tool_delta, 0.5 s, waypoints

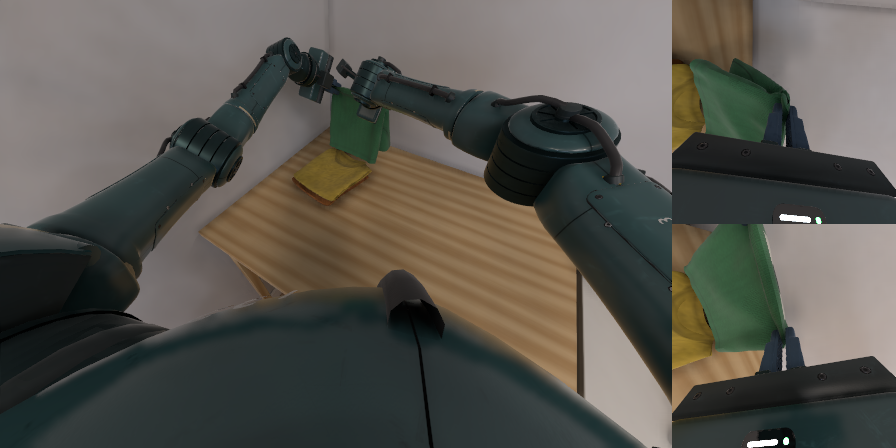R 116 280 629, 25 52 82, 36 -84 42, 7. L -1 283 722, 54 54 64, 34 -84 42, 7. Base. Head 14 53. Camera 1276, 0 79 61, 100 0 0

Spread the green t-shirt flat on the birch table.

R496490509498500500501 L500491509498500500499 B500500500
